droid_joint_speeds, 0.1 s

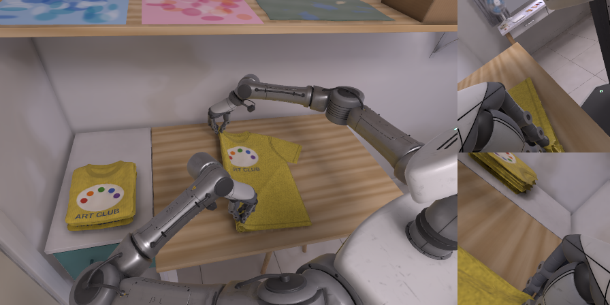R joints 81 34 -74 63 106 -51 -31, 801 -53 835, 4 0 -100, 37 93 2, 0, tips 16 38 134, 23 55 136, 5 53 136, -11 51 132. L joints 44 51 -40 137 98 -79 -26, 401 92 836, -7 0 -100, 37 93 -3, 0, tips 17 -40 134, 27 -52 135, 9 -52 136, -11 -51 132. Torso joints 600. Base. Camera 54 412 1557, 59 -42 -69, -52 -85 7

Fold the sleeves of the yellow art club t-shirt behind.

[0.01, -0.26, 0.05, -0.35, -0.01, -0.04, -0.12, 1.00, 0.000, 0.000, 0.000, 0.000, 0.000, 0.000, 0.000, 0.000, 0.000, 0.000, 0.000, 0.000, -0.11, 0.11, 0.04, -0.07, 0.04, 0.01, -0.22, 1.00, 0.000, 0.000, 0.000, 0.000, 0.000, 0.000, 0.000, 0.000, 0.000, 0.000, 0.000, 0.000, 0.000, 0.000, 0.000, 0.00]
